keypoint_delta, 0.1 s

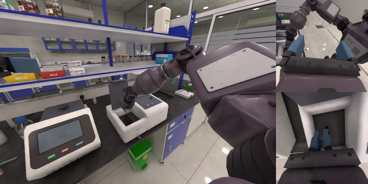R -95 382 577, -30 87 40, 81 1 59, 12. L -280 37 208, 98 7 19, 19 3 -98, 94. Camera 1386, 0 40 91, 100 0 0

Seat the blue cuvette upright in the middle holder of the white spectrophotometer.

R509522507510500507491500493 L499500500
